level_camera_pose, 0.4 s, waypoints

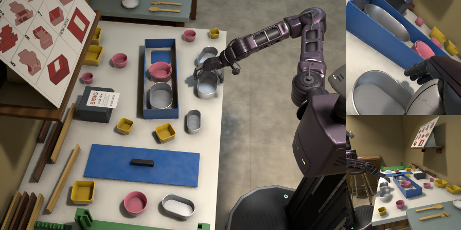R 144 1135 1048, -7 100 -1, -99 -7 15, 81, tips 13 -13 102, 17 91 104, 3 93 104, -11 93 101, -23 90 84. Base. Camera 1196, 0 79 61, 100 0 0
R536784512493600499401493515081t500500500i500500500m500500500r500500500l500500500 B500500500

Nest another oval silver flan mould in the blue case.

R536789512493600499402494516081t500499500i500501500
